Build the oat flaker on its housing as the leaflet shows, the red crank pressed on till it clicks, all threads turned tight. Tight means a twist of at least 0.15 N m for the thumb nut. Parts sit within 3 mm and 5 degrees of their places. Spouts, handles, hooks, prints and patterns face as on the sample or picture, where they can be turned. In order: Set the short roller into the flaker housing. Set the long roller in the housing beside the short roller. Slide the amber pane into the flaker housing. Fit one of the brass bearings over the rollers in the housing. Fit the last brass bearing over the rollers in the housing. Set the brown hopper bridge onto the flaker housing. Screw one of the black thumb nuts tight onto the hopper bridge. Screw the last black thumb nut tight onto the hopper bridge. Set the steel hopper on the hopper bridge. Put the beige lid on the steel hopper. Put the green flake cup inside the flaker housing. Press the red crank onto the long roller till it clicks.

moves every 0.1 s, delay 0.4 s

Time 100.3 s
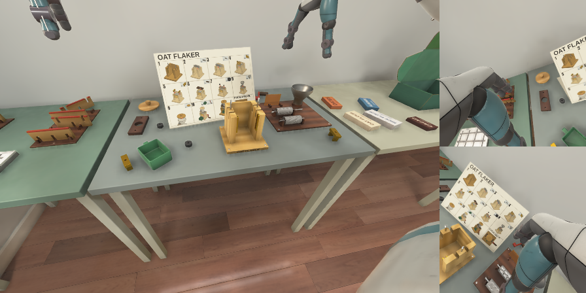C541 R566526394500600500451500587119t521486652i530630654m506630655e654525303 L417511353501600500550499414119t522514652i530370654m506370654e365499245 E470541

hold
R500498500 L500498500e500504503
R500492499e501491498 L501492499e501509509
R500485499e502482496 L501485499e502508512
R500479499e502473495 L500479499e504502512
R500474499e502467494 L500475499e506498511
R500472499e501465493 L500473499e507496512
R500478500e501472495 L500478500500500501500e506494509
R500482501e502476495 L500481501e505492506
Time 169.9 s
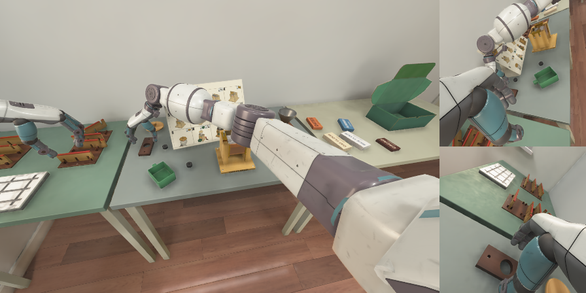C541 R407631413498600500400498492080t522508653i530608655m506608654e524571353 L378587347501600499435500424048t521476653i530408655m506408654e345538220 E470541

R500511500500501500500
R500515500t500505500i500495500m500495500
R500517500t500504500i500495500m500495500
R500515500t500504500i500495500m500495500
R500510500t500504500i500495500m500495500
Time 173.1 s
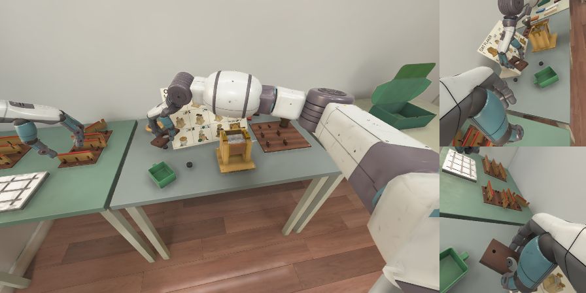C541 R446608395497600502414497551051t521520653i530591655m506592654e584559355 L378587347501600499435500424048t521476653i530408655m506408654e345538219 E470541

R554479502499519499500e539487484
R554479502500519499500e537486483
R553479501500519499500
R553481501499519499500
R553485501499519499500
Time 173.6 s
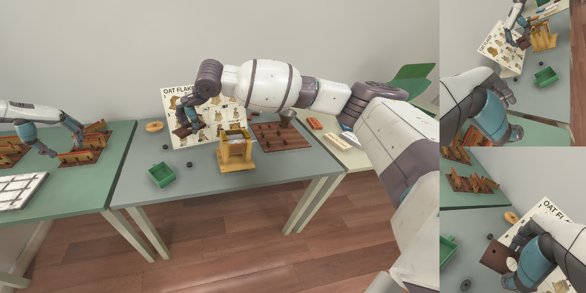C541 R474597395498600501437497578051t521520653i530591655m506592654e606552347 L378587347501600499435500424048t521476653i530408655m506408654e345538219 E470541

R552495499499518499500
R549505497499517498500
R538514497500514498500
R525520498500509499500
R512519499499504499500
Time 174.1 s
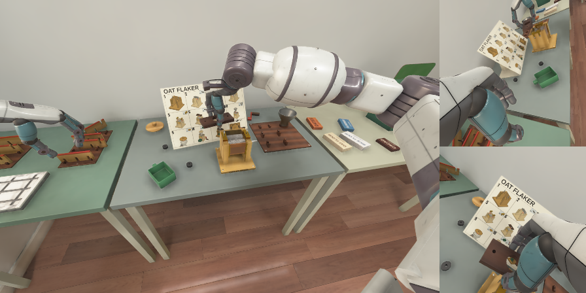C541 R502588395498600502467497594051t521520653i530591655m506592654e625547336 L378587347501600499435500424048t521476653i530408655m506408654e345538219 E470541

R504514500e503498498
R500507501e501498500
hold
hold
hold
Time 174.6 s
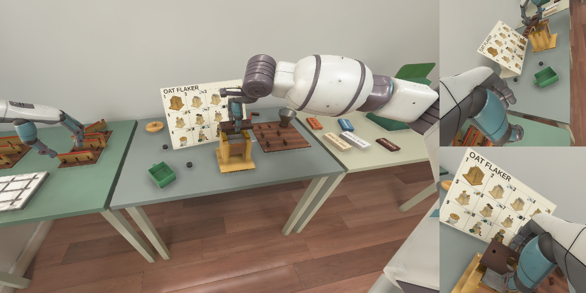C541 R517595393499600501484499599051t521520653i530591655m506592654e632547330 L378587347501600499435500424048t521476653i530408655m506408654e345538219 E470541

R500501500500500501500
R500503501
R500506501499500502500
R499507501
R500507501t500519497
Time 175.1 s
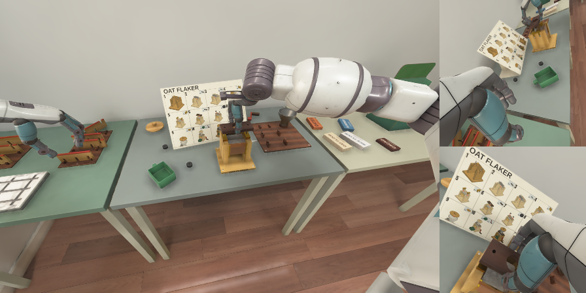C541 R517597393499600501484499599051t521520653i530591655m506592654e632547330 L378587347501600499435500424048t521476653i530408655m506408654e345538219 E470541

R500505500
hold
hold
hold
R500505500500500501500
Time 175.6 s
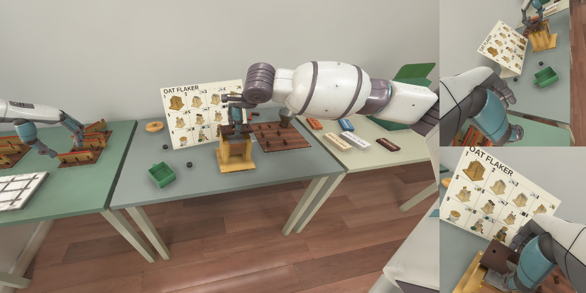C541 R517600393497600500484499599051t521520653i530591655m506592654e633548330 L378587347501600499435500424048t521476653i530408655m506408654e345538219 E470541

R500510500499500501500
R500511500
R500508500
R500505500
hold
hold
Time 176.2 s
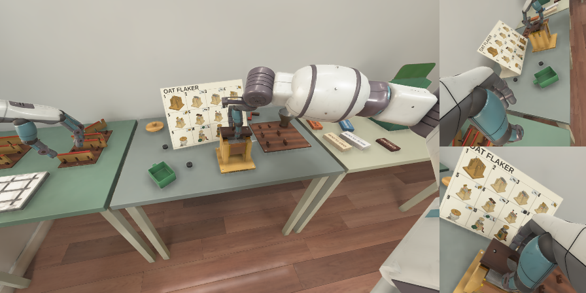C541 R517603393496600500485500599051t520520653i530591655m506592655e633549329 L378587347501600499435500424048t521476653i530408655m506408654e345538219 E470541

hold
Rt501509499i500494499m500497499
Rt499500500i500499500m500499500
Rt500499500i500501500m500501500
hold
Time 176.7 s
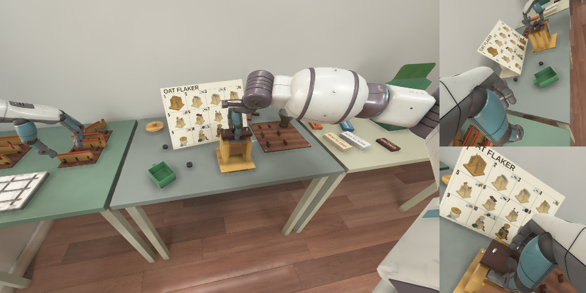C541 R517604393497600500485500599051t520520653i530591655m506592654e633549329 L378587347501600499435500424048t521476653i530408655m506408654e345538219 E470541

Rt500500499i500501500m500501500
Rt500499500i500501500m500501500
Rt500496500i500505500m500505500
Rt501493500i500510500m500509500
Rt501496500i500508500
Rt501499500
hold
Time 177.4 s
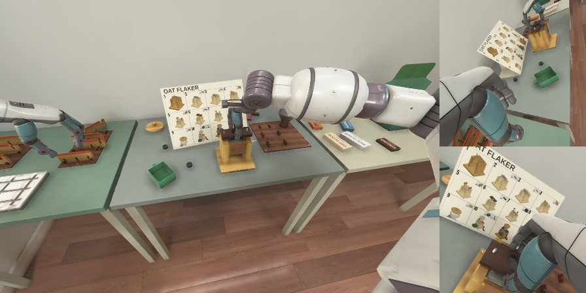C541 R517604393496600500484500599058t520516653i530594655m505595654e633549329 L378587347501600499435500424048t521476653i530408655m506408654e345538220 E470541

hold
R500496500t500501500
R500487500
R500480500
R499479499
R500484499
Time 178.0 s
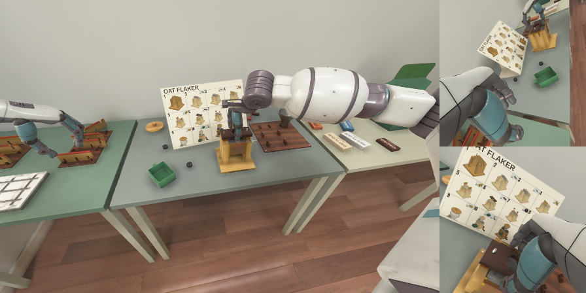C541 R517604393496600500484500599069t521513653i530602655m505602654e633549329 L378587347501600499435500424048t521476653i530408655m506408654e345538219 E470541

R500492500
hold
hold
hold
R493496501500499500500t500504500i500497500m500497500
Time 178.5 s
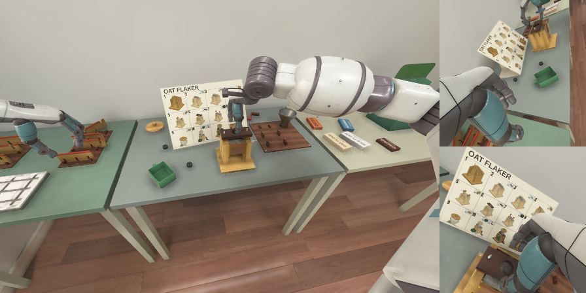C541 R517595393496600500484500599068t521514653i530602655m505602654e633547330 L378587347501600499435500424048t521476653i530408655m506408654e345538220 E470541

R484492502500497500500t500505500i500495500m500495500
R471489504500495500500t500505500i500495500m500495500e480499517
R460491504500493500500t500504500i500495500m500495500e470500523
R452499502500492499500t500504500i500495500m500495500e464504526
R448510500500492499500t500504500i500497500e460509526
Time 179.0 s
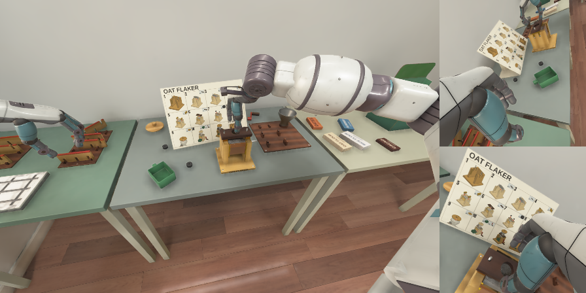C541 R514593394496600500482500598063t521517653i530599655m505600654e630548332 L378587347501600499435500424048t521476653i530408655m506408654e344538220 E470541

R447515498501492500500t500504500i500497500m500499500e461511523
R447518497501492500500t500499500i500499500e460512521
R447519497501491500500t500500501e459512519
R447520497500491500500t499500500i500501500e456511518
R447519498500492500500t500501500m500499500e456512516
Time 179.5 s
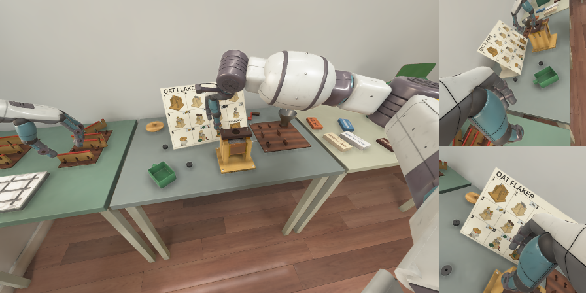C541 R489595395497600499469500595050t521523653i530593655m506593654e612550345 L378587347501600499435500424048t521476653i530408655m506408654e345538219 E470541

R447519498501492500500e455511514
R447519498501491500500
R449520500501491500500
R454522509501492500500
R459525518501492500500e464511504
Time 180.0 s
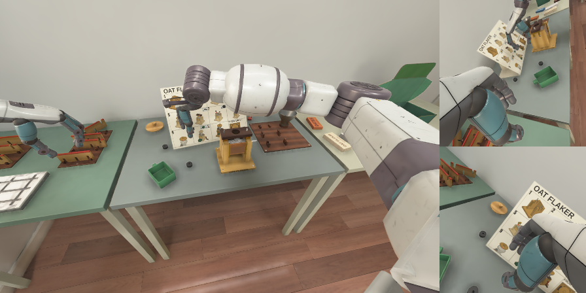C541 R461605394499600499454501589050t521523653i530593655m506593654e588556354 L378587347501600499435500424048t521476653i530408655m506408654e345538219 E470541

R466528527500492501500e469511502
R472530532500492501500e471511501
R479531529501493501500e477512500
R485528521501495501500
R493522511
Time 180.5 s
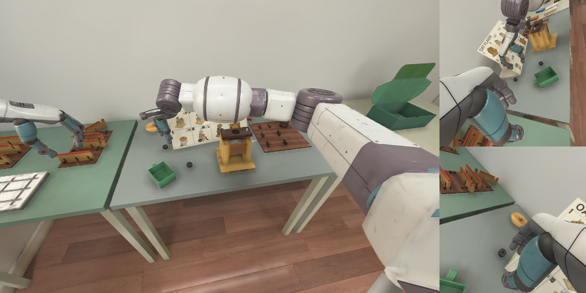C541 R437618401500600499441501581050t521523653i530593655m506593654e566562358 L378587347501600499435500424048t521476653i530408655m506408654e345538220 E470541

R499514505
R501507501
hold
hold
hold
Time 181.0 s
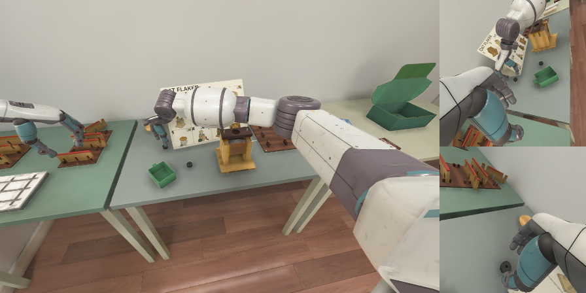C541 R430630410500600499435501576050t521523653i530593655m506593654e558567358 L378587347501600499435500424048t521476653i530408655m506408654e345538219 E470541

R500503501t500502500i500498500m500498500
R500507501t500505500i500494500m500495500
R500513500t500505500m500495500
R500517500501500500500t500505500i500494500m500495500
R500518500t500504500i500494500m500495500
R500514500t500504500i500494500m500495500
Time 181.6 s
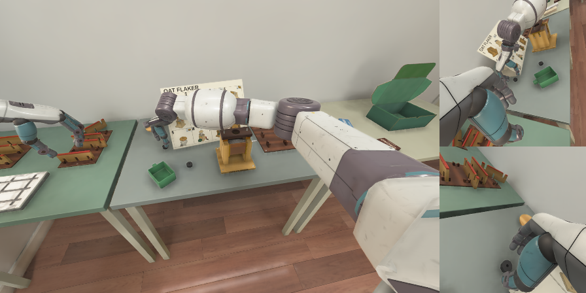C541 R430632410500600499435500576048t521524653i530592655m506592654e558569357 L378587347501600499435500424048t521476653i530408655m506408654e345538219 E470541

R501508500t500505500i500494500m500495500
Rt500505500i500494500m500495500
Rt500505500i500494500m500495500
Rt500505500i500494500m500495500
Rt500506500i500494500m500495500
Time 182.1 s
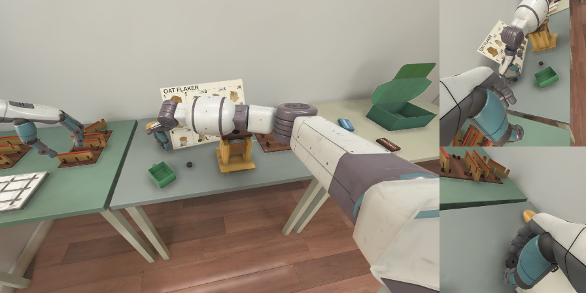C541 R430639410500600500435500576032t521531653i530582655m506583654e557572356 L378587347501600499435500424048t521476653i530408655m506408654e345538219 E470541

Rt500501499i500499499m500495500
Rt500503499i500498499m500499500
Rt500509498i500495498m500499499
Rt501515497i500491498m500498498
R500497500t501517496i500490497m501496498
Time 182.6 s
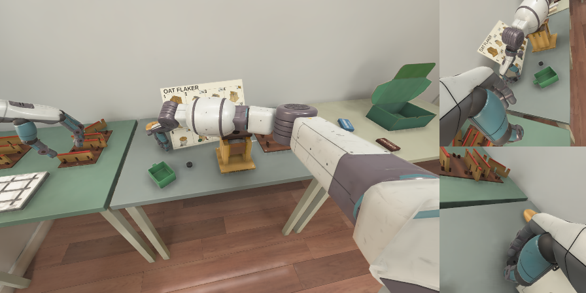C541 R431639410500600500435500576020t522535654i530574655m506576655e557572357 L378587347501600499435500424048t521476653i530408655m506408654e345538220 E470541

R500492500m501495498e501493502
R502482497500499500500t501513496i499491497e505488503
R506475491500497500500t501511497i499493498m500496498e512488502
R512469482500494500500e520486502
R518469474500492500500e528485501
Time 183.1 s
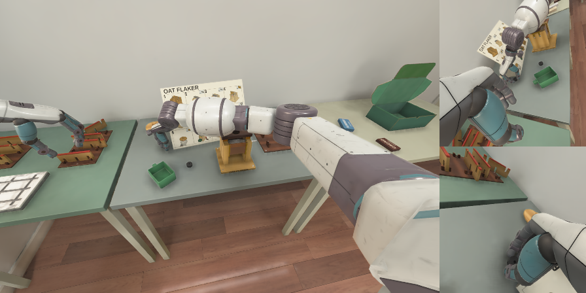C541 R431639410500600500435500576017t521537653i530573655m506576654e558571357 L378587347501600499435500424048t521476653i530408655m506408654e345538219 E470541

R524469471499490500500e534485499
R529469471499489500500t502513497i500491497m500495499e538485497
R535472477499489500500t502514497i500490497e542485495
R541476485499489499500t502515496m500494498e544486493
R546477493499489499500e547485490
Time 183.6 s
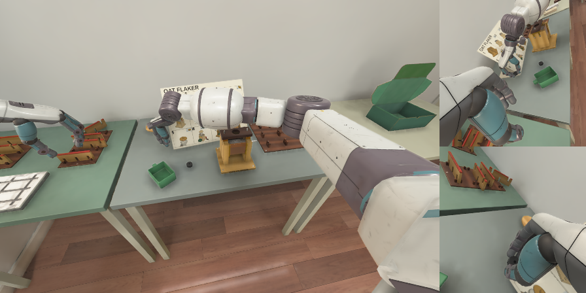C541 R436625401500600501429499570017t521537653i530573655m506576654e570564357 L378587347501600499435500424048t521476653i530408655m506408654e345538219 E470541

R549478497499488500500e548485487
R551478499499488500500
R552479499498489500500
R551479499498489500500
R550479500499489499500
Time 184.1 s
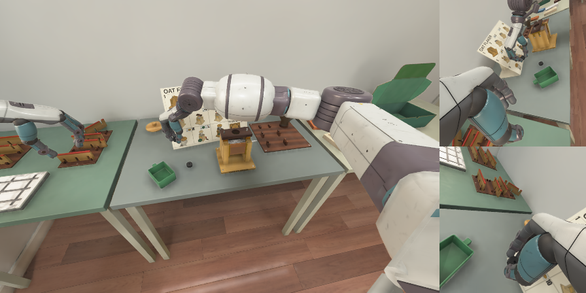C541 R457611392500600501416499554017t521537653i530573655m505576655e594556352 L378587347501600499435500424048t521476653i530408655m506408654e345538219 E470541

R551479500499489499500
R550479499499489500500
R548482499499489500500e533488479
R543487500499490499500
R531496500499493499500
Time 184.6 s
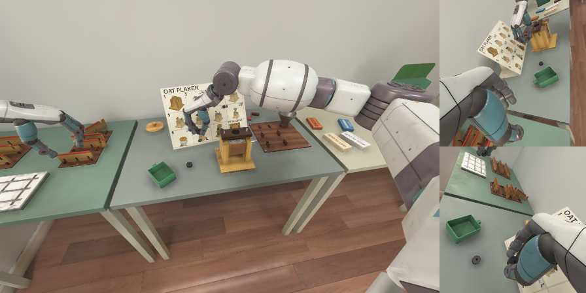C541 R483600391499600501407499536016t521537653i530573655m505576655e616551342 L378587347501600499435500424048t521476653i530408655m506408654e345538219 E470541

R519505500499496500500
R509510501
R503509501t502511497i499493497m501496498
R500506500
hold
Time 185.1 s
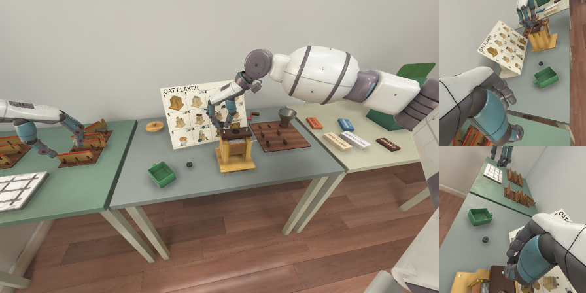C541 R504593390499600500402499520016t521537653i530573655m505576655e629547333 L378587347501600499435500424048t521476653i530408655m506408654e344538220 E470541

Ri500493498
hold
R499500500
R499502500
R499503499500499499500
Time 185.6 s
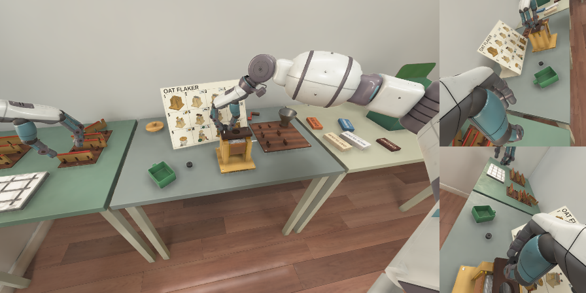C541 R506596390499600500402499520017t522537653i529573654m506576654e630548332 L378587347501600499435500424048t521476653i530408655m506408654e345538219 E470541

R499506499
R498508499
R499508500
R500506500
hold
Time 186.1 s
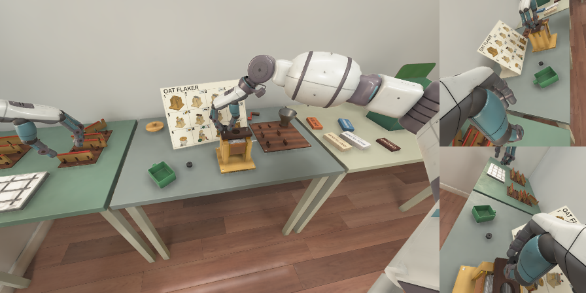C541 R506597390500600500402500519017t522537653i530573655m506576654e629548333 L378587347501600499435500424048t521476653i530408655m506408654e345538219 E470541

R500501500
Rt501511498
hold
R500501500500503500500t501514496i500491497m500495498
R500501500500515500500t501516496i500490497
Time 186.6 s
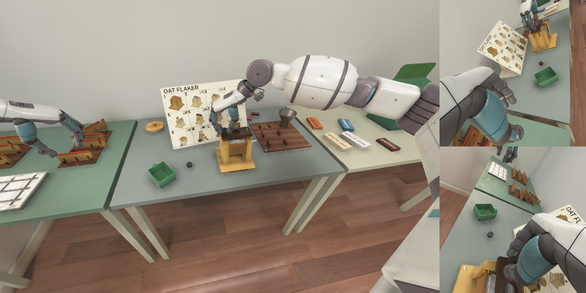C541 R505600390500600500402500519017t522537653i530573655m506576654e629549333 L378587347501600499435500424048t521476653i530408655m506408654e345538220 E470541

R499501501500528500500
R499501501500535500500i499491497
R499501501501536500500
R500501501501530500500
R500501501501516500500
hold
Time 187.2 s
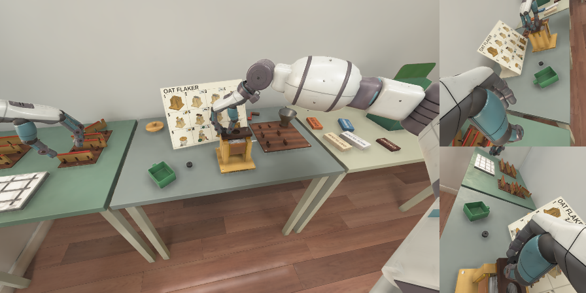C541 R505600390500600499411500545016t521537654i531572655m506576654e631548331 L378587347501600499435500424048t521476653i530408655m506408654e345538220 E470541

hold
R502502503t503512497i500493498
R502503505t501505499i500497499m500498499
R501503505t499500500i499500500m500501500
R499503505t498500500i500501500
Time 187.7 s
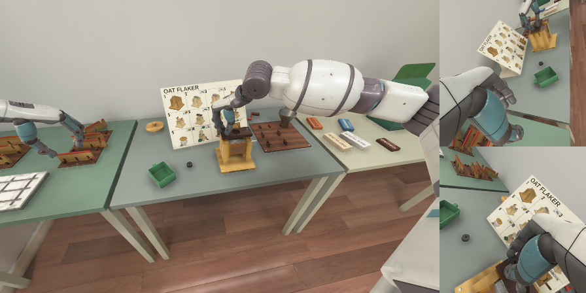C541 R505600390500600500430500572017t521537654i530572655m506576654e631549331 L378587347501600499435500424048t521476653i530408655m506408654e345538220 E470541

R491503502500498500500t499500500i500501500m500502501
R482502500500496500500i500501500m500502500
R478501504500495500500t499502499i500503500m500503500
R479501511500494500500t501503498i500508500m500506500
R487501518500494501500t500507497i500508500m500504500
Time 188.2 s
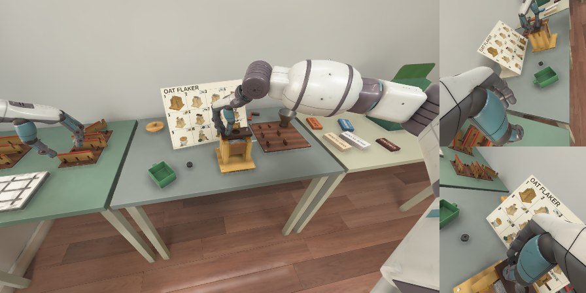C541 R504600392500600500430500571022t522532654i530573655m506576654e629549333 L378587347501600499435500424048t521476653i530408655m506408654e345538220 E470541

R498501522500494501500t497509497i500506500
R511501519501494500500t495507498m500501500
R519500512501494500500t492503499
R523501500500494500500t492498501
R521501489500494501500t494493502e519492486
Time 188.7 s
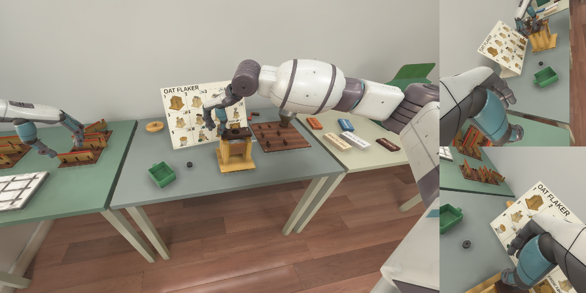C541 R496601395500600499424501564032t527530653i530581655m506582654e623551338 L378587347501600499435500424048t521476653i530408655m506408654e345538220 E470541

R512501481500494501500t498490503
R502500477500494500500t501491502
R490500480500495500500t504493502
R482500486500495500500t506496501
R477500496499494500500t507500501
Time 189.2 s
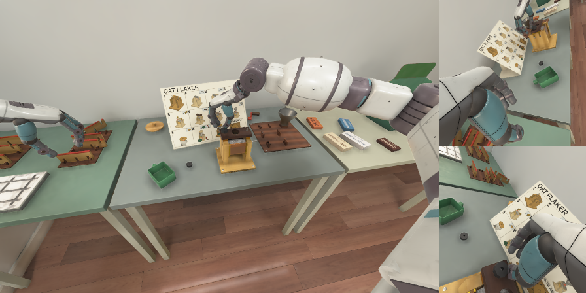C541 R504601396500600500417500556024t516538651i530582655m506583654e629549332 L378587347501600499435500424048t521476653i530408655m506408654e345538219 E470541

R477501505499494500500t507505500
R484501515500495500500t505509499
R493500520500495501500t500512498
R505500520500494501500t496511498
R515500517501494501500t491508499
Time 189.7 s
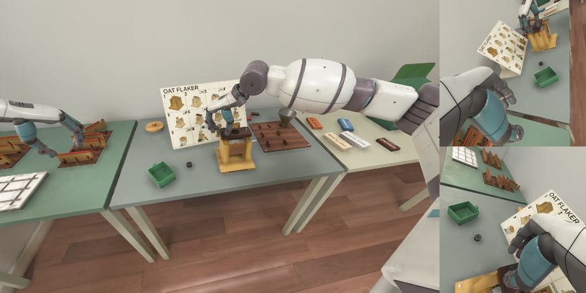C541 R498601390500600500412500547040t522522655i530582655m506583654e625550336 L378587347501600499435500424048t521476653i530408655m506408654e344538220 E470541

R522501506501494500500t490501500
R523502495500494500500t492494501
R517502485500494500500t495489502
R509501479500494500500t500486503
R497500477500494500500t504488503
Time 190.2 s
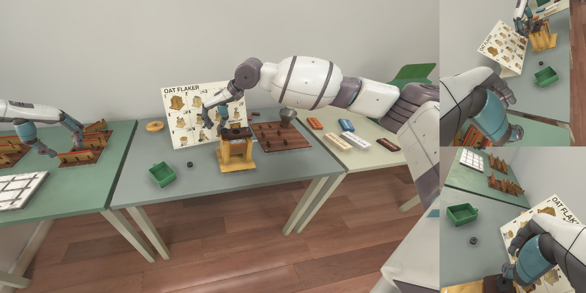C541 R499600398500600500408500539020t525542651i530583655m506583654e624551336 L378587347501600499435500424048t521476653i530408655m506408654e345538219 E470541

R486500480500494500500t507494502e496498503
R479500490499494500500t508499501
R477501500499494500500t508504500
R481501511499495500500t505507499
R488501518500495500500t500510498
